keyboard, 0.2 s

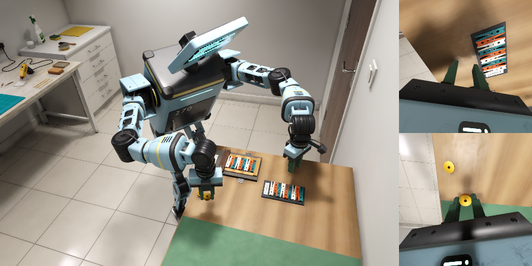R -24 832 690, 0 100 0, 100 0 -1, 26. L 321 838 821, -1 100 0, -77 -1 -64, 34. Base. Camera 913, -4 62 79, 100 6 0

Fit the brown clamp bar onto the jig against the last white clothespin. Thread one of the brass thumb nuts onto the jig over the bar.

R> d5 w17 q10 x10
